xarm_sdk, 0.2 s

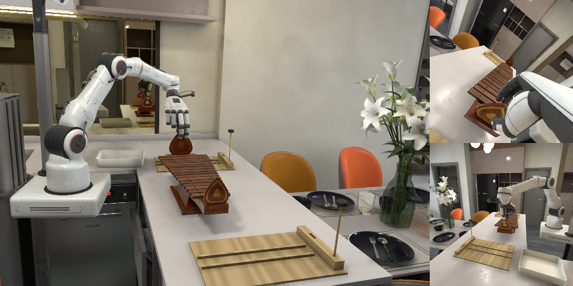R 487 361 208, 4 -16 -99, 19 -97 16, 43, tips 21 34 176, 34 98 178, 9 99 178, -14 57 91, -30 55 84. Base. Camera 444 -1320 589, 12 96 -24, 99 -11 5
arm.set_servo_cartesian([487.5, 360.8, 207.9, 170.8, -0.2, 11.4])
arm.set_gripper_position(268)
arm.move_thumb(21.4, 34.2, 176.4)
arm.move_index(33.7, 98.4, 177.9)
arm.move_middle(8.8, 98.6, 177.7)
arm.move_ring(-13.9, 56.7, 91.1)
arm.move_little(-30.4, 55.4, 84.1)
base.move(0.0, 0.0, 0.0)

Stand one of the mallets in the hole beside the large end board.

arm.set_servo_cartesian([488.7, 361.4, 226.7, 171.3, -0.3, 13.4])
arm.set_gripper_position(267)
arm.move_thumb(21.6, 34.3, 176.5)
arm.move_index(33.8, 98.3, 177.7)
arm.move_middle(8.7, 98.7, 177.6)
arm.move_ring(-13.9, 56.7, 94.1)
arm.move_little(-30.0, 55.4, 84.1)
base.move(0.0, -0.1, 0.0)
